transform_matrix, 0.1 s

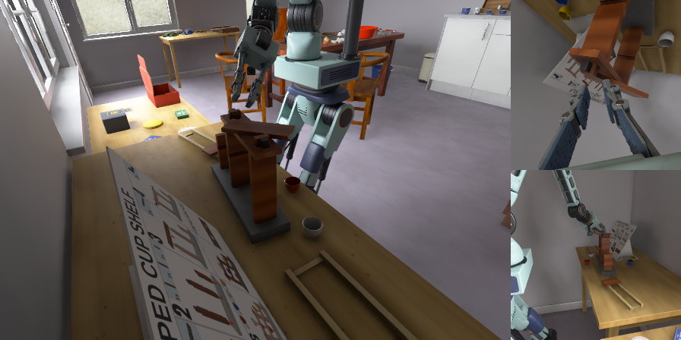R 506 347 265, 64 61 -47, -76 39 -53, 23. Base. Camera 812 893 459, -43 -73 -54, -84 54 -5
matrix: 0.140 -0.759 0.636 0.506 -0.692 0.385 0.611 0.347 -0.709 -0.526 -0.471 0.265; gripper: 0.023
base: 0.000 0.000 0.000

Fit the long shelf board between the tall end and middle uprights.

matrix: 0.455 -0.623 0.637 0.496 -0.678 0.221 0.701 0.359 -0.577 -0.751 -0.322 0.257
